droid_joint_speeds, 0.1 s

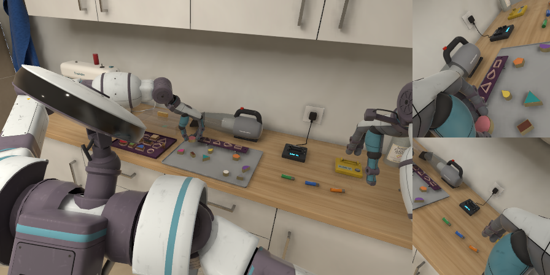R joints -29 68 113 117 99 -98 6, 384 -633 234, 0 0 -100, 100 0 0, 119, tips 21 -14 152, 30 130 154, 6 130 155. L joints 140 32 -95 104 89 -53 21, 741 -83 66, 1 -1 -100, -57 82 -1, 27, tips 22 -34 153, 34 -83 154, 9 -81 154. Torso joints 279. Base. Camera -274 -297 623, 87 13 -48, 16 -99 3

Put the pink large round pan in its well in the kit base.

[0.00, -0.02, 0.00, 0.01, 0.00, 0.00, 0.00, 0.00, 0.000, 0.000, 0.000, 0.000, 0.000, 0.000, 0.000, 0.000, 0.000, -0.05, 0.44, 0.03, 0.00, 0.29, -0.01, -0.59, 0.89, 0.000, 0.000, 0.000, 0.000, 0.000, 0.000, 0.000, 0.000, 0.000, 0.005, 0.000, 0.000, 0.00]
